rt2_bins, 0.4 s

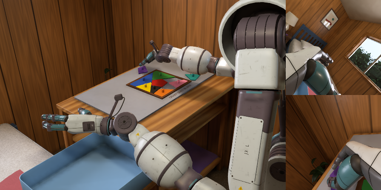R 859 -508 65, 77 17 -61, 19 -98 -4, 14, tips 22 34 153, 23 82 155, 9 54 92. L 632 384 239, 95 -26 -18, -29 -94 -16, 119, tips 21 14 152, 30 -130 154, 6 -130 154. Base. Camera -173 1083 865, 48 -73 -48, -85 -53 -4

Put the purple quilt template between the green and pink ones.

0 128 127 125 129 127 128 225 128 128 128 128 128 128 128 128 128 128 128 128 128 128 128 0 128 128 128 128 128 128 128 128 128 128 128 128
